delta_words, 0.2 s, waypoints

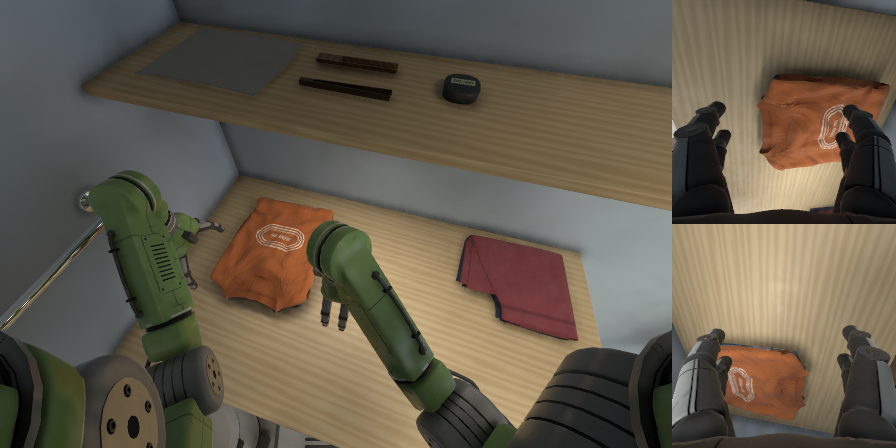R 14 605 247, 4 99 16, -25 17 -95, 126, tips 18 -74 147, 18 74 147, -18 74 146, -18 -74 146. L -327 598 338, 4 99 16, 25 -16 95, 126, tips 19 74 146, 18 -74 146, -18 -74 146, -18 74 146. Base. Head 0 54. Camera 797, 0 81 58, 100 0 0

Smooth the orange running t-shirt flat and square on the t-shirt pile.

R right 27 up 8 near 21 tipright 1t500500500i500500500m500500500r500500500 L left 6 up 9 near 14 tipaway 1 tipright 1t500500500i500500500r500500500 B500500500
